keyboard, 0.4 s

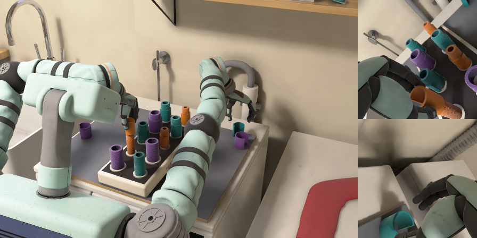R 196 663 1139, 0 100 0, 100 0 -1, 49, tips 13 9 105, 17 70 105, 3 69 105. L -145 580 975, 0 100 1, -35 1 -94, 26, tips 13 -19 104, 18 -58 105, 3 -58 105. Base. Camera 1591, 0 50 86, 100 1 0

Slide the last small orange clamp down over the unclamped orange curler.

R> a1 f3 s1 L> f1 x17 thumb 1 -14 -4 index -1 9 -2 middle 1 4 -1
